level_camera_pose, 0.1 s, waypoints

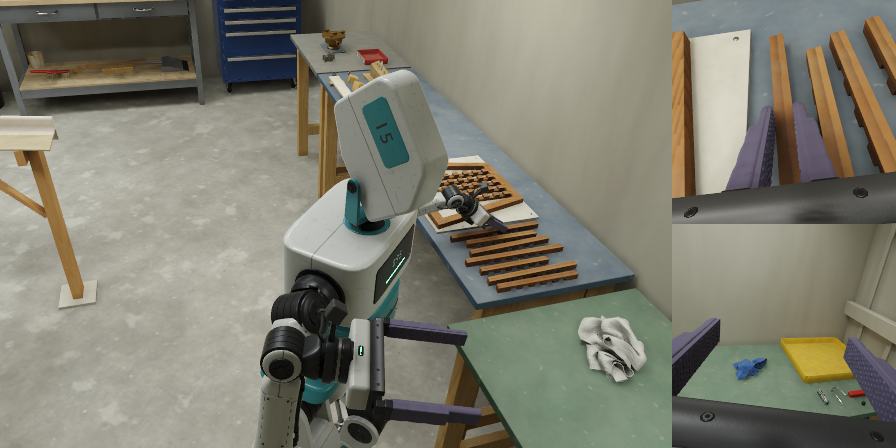R 207 637 529, 100 7 -5, -5 1 -100, 128. L 606 1110 1562, 78 58 24, 30 0 -95, 19. Base. Camera 1130, 2 58 81, 100 -4 0
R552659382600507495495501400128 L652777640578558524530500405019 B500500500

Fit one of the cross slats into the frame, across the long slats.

L651773640578558525530501405000
